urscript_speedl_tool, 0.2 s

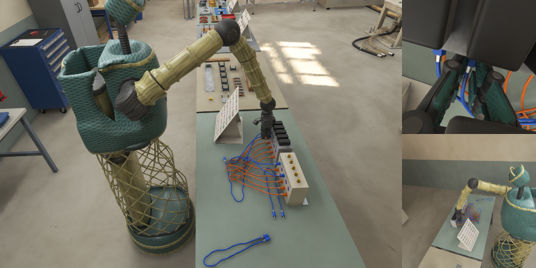R 349 1030 1177, 6 100 -1, 2 -1 -100, 13. Base. Camera 1141, -3 65 76, 100 5 0

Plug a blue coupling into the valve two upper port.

speedl(in_tool([0.005, 0.000, 0.000, 0.00, 0.00, 0.00]), a=5)
rq_move(239)
set_base([0.000, 0.000, 0.00])
